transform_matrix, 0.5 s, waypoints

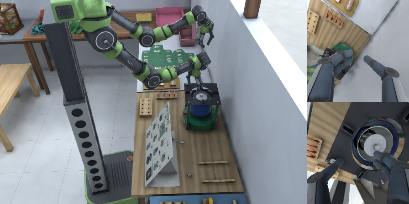R 617 -26 265, 2 -6 -100, 36 -93 7, 72, tips 0 -44 146, 12 45 146, -12 45 147. L 752 166 449, 0 0 -100, 97 26 0, 26, tips 0 23 145, 12 -21 147, -12 -21 146. Base. Camera 80 -1319 1327, 15 74 -65, 97 -23 -4
right matrix: 0.933 0.358 0.024 0.617 0.359 -0.931 -0.062 -0.026 0.000 0.066 -0.998 0.265; gripper: 0.072; thumb: 0.000 -0.044 0.146; index: 0.012 0.045 0.146; middle: -0.012 0.045 0.147
left matrix: -0.259 0.966 -0.001 0.752 0.966 0.259 -0.005 0.166 -0.004 -0.002 -1.000 0.449; gripper: 0.026; thumb: 0.000 0.023 0.145; index: 0.012 -0.021 0.147; middle: -0.012 -0.021 0.146
base: 0.000 0.000 0.000

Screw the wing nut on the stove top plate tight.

right matrix: 0.932 0.362 0.023 0.597 0.362 -0.930 -0.063 -0.022 -0.002 0.067 -0.998 0.265; gripper: 0.073; thumb: 0.000 -0.046 0.146; index: 0.012 0.045 0.147
left matrix: -0.259 0.966 -0.001 0.752 0.966 0.259 -0.005 0.166 -0.005 -0.002 -1.000 0.450; thumb: 0.000 0.023 0.146
